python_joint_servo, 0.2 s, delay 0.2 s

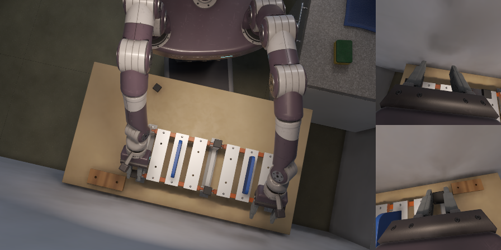R joints 8 8 64 75 33 -9 153, 562 -276 198, 63 -17 -76, -26 -97 0, 28. L joints 1 43 19 64 46 16 123, 715 160 269, 67 -18 -72, -26 -97 0, 59. Torso joints 780. Base. Camera 560 -82 1522, -13 0 -99, 4 100 0
right.servo_j([0.137, 0.144, 1.114, 1.301, 0.572, -0.149, 2.667])
right.gripper.move(0.028)
left.servo_j([0.025, 0.749, 0.330, 1.121, 0.804, 0.282, 2.150])
left.gripper.move(0.059)
torso.move(0.780)
base.move(0.000, 0.000, 0.000)

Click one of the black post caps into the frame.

right.servo_j([0.138, 0.163, 1.072, 1.327, 0.598, -0.143, 2.640])
right.gripper.move(0.043)
left.servo_j([0.022, 0.688, 0.409, 1.123, 0.894, 0.287, 2.036])
left.gripper.move(0.052)
